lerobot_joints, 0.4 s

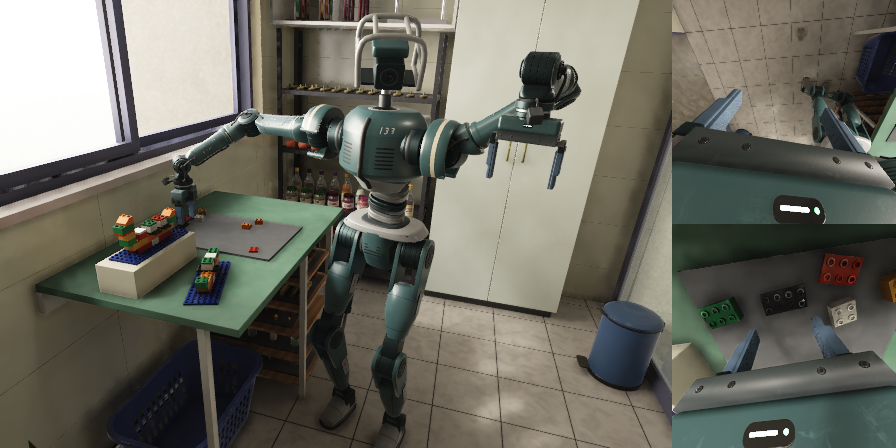R joints 66 92 -100 65 -74 60 37, 272 -691 56, -1 0 -100, -92 -39 1, 73. L joints 10 128 -1 93 128 -97 2, 332 479 451, 0 0 -100, 0 -100 0, 110. Torso joints 462. Base. Camera 1264 641 679, -78 -51 -37, -56 83 4
{"right_j1.pos": 65.7, "right_j2.pos": 91.8, "right_j3.pos": -99.7, "right_j4.pos": 65.5, "right_j5.pos": -74.1, "right_j6.pos": 59.9, "right_j7.pos": 36.5, "right_grip.pos": 66, "left_j1.pos": 10.1, "left_j2.pos": 128.2, "left_j3.pos": -1.1, "left_j4.pos": 93.2, "left_j5.pos": 128.4, "left_j6.pos": -97.3, "left_j7.pos": 1.9, "left_grip.pos": 100, "t1.pos": 461.7, "forward.pos": 0.0, "left.pos": 0.0, "turn_left.pos": 0.0}

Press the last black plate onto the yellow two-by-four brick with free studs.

{"right_j1.pos": 64.7, "right_j2.pos": 87.2, "right_j3.pos": -99.6, "right_j4.pos": 53.9, "right_j5.pos": -69.2, "right_j6.pos": 61.8, "right_j7.pos": 28.8, "right_grip.pos": 66, "left_j1.pos": 10.2, "left_j2.pos": 128.1, "left_j3.pos": -1.1, "left_j4.pos": 93.3, "left_j5.pos": 128.3, "left_j6.pos": -97.3, "left_j7.pos": 1.8, "left_grip.pos": 100, "t1.pos": 461.7, "forward.pos": 0.0, "left.pos": -0.1, "turn_left.pos": 0.0}
